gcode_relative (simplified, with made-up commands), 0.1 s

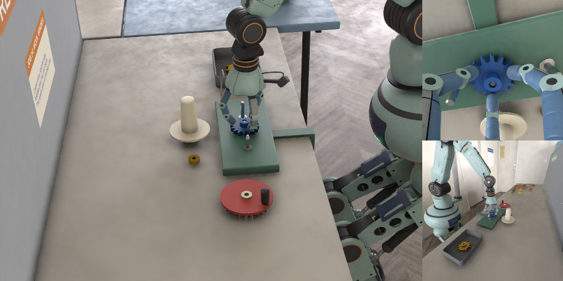R 390 108 50, 3 0 -100, 66 75 2, 44, tips 0 -30 147, 26 15 147, -26 15 147. Base. Camera 505 1533 1004, -2 -82 -58, -100 5 -5

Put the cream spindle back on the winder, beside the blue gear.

G91 G1 X0.0 Y0.0 Z9.0 A0.0 B0.0 C0.0 S45.0
